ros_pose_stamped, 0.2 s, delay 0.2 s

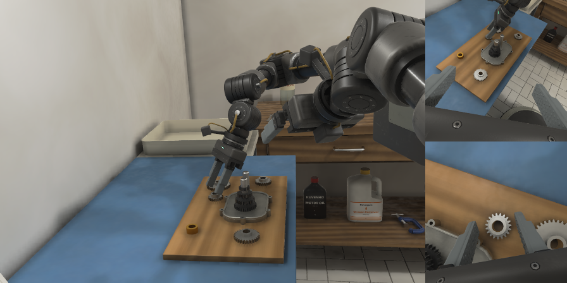R 482 -372 53, 48 11 -87, 22 -98 0, 52. L 383 22 295, 12 -82 -56, -99 -11 -6, 110. Camera 641 731 511, -14 -95 -28, -98 17 -8
right_pose: {position: {x: 0.4822, y: -0.3725, z: 0.0529}, orientation: {x: -0.961, y: -0.107, z: -0.253, w: 0.028}}
right_gripper: {position: 0.0521}
left_pose: {position: {x: 0.3829, y: 0.0223, z: 0.2945}, orientation: {x: 0.647, y: -0.602, z: 0.367, w: 0.292}}
left_gripper: {position: 0.1100}

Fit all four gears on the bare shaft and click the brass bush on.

right_pose: {position: {x: 0.4824, y: -0.3726, z: 0.0395}, orientation: {x: -0.961, y: -0.108, z: -0.254, w: 0.028}}
right_gripper: {position: 0.0375}
left_pose: {position: {x: 0.3829, y: 0.0222, z: 0.2945}, orientation: {x: 0.647, y: -0.602, z: 0.367, w: 0.292}}
